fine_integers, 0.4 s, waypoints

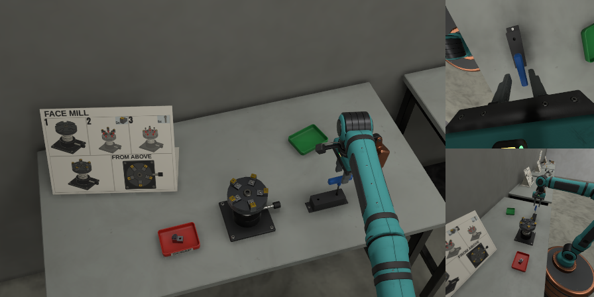R 510 64 1033, 0 0 -100, 93 36 0, 36. Camera -487 310 2374, 62 8 -78, 10 -99 -2
50975,6386,103257,17800,25864,-26,3632

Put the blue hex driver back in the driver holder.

50981,6367,110423,17809,25888,-49,3632
